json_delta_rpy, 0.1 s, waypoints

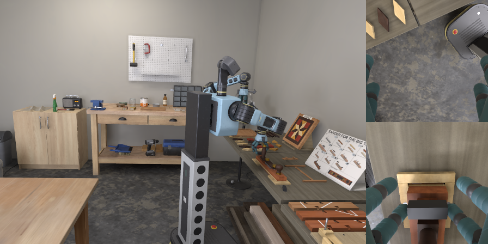R 450 66 71, 0 0 -100, 95 -30 0, 64, tips 18 -40 131, 19 40 131, -19 30 133, -19 -29 133. L 388 248 386, 0 0 -100, -65 -76 0, 112, tips 18 66 131, 19 -66 131, -19 -66 131, -19 66 131. Base. Camera -748 -1399 660, 36 91 -21, 93 -36 4

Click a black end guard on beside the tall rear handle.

{"right": {"position": {"x": 0.0, "y": 0.2, "z": -2.2}, "rotation": {"roll": -0.1, "pitch": -0.4, "yaw": 0.0}, "grip": 0.58, "thumb": {"thumb_x": 0.0, "thumb_y": -0.2, "thumb_z": 0.0}, "index": {"index_x": 0.0, "index_y": 0.6, "index_z": -0.2}, "middle": {"middle_x": 0.0, "middle_y": -12.7, "middle_z": -2.2}, "ring": {"ring_x": 0.0, "ring_y": 11.0, "ring_z": -2.0}}, "left": {"position": {"x": 0.0, "y": -0.1, "z": 0.0}, "rotation": {"roll": 0.0, "pitch": 0.1, "yaw": 0.5}, "index": {"index_x": 0.0, "index_y": 0.1, "index_z": 0.1}, "middle": {"middle_x": 0.0, "middle_y": 0.5, "middle_z": 0.1}, "ring": {"ring_x": 0.0, "ring_y": 0.2, "ring_z": -0.4}}, "base": {"forward": -0.2, "left": 0.0, "turn_left": 0.0}}
